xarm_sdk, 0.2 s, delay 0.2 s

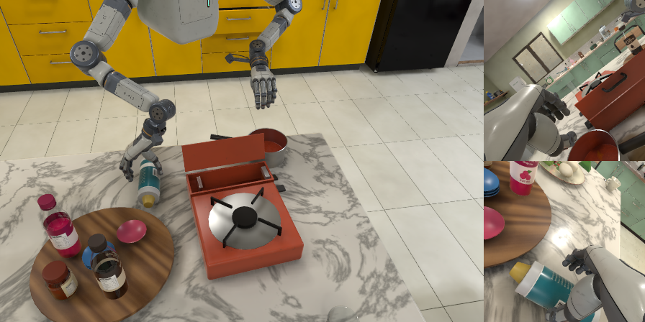R 332 -385 78, 13 7 -99, -52 -85 -13, 76, tips 15 1 125, 21 92 125, 4 92 125, -13 93 122, -27 94 108. L 395 25 196, 47 -32 -82, -67 48 -57, 28, tips 15 -26 124, 21 -68 125, 4 -69 125, -13 -69 121, -28 -71 109. Camera 1134 -696 845, -57 50 -66, 65 76 2
right.set_servo_cartesian([331.8, -385.1, 78.4, -172.6, -4.1, -32.1])
right.set_gripper_position(672)
right.move_thumb(15.1, 1.4, 124.8)
right.move_index(21.3, 92.5, 125.2)
right.move_middle(4.0, 92.2, 125.0)
right.move_ring(-12.6, 92.6, 121.6)
right.move_little(-27.5, 93.8, 107.5)
left.set_servo_cartesian([395.5, 25.3, 196.4, -145.4, 0.4, -125.2])
left.set_gripper_position(245)
left.move_thumb(15.1, -25.8, 124.0)
left.move_index(20.7, -68.2, 125.2)
left.move_middle(4.4, -68.7, 125.2)
left.move_ring(-12.8, -68.9, 121.4)
left.move_little(-27.8, -70.6, 109.2)

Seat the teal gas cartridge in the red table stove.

right.set_servo_cartesian([328.6, -375.5, 46.0, -172.5, -4.1, -32.5])
right.set_gripper_position(677)
right.move_thumb(15.2, 1.4, 124.8)
right.move_middle(4.1, 92.7, 124.6)
right.move_little(-27.5, 93.9, 107.6)
left.set_servo_cartesian([395.5, 25.4, 196.4, -145.4, 0.4, -125.2])
left.move_thumb(15.2, -25.5, 124.0)
left.move_index(20.7, -67.8, 125.5)
left.move_middle(4.4, -68.8, 125.1)
left.move_ring(-12.7, -68.9, 121.4)
left.move_little(-27.8, -70.8, 109.2)
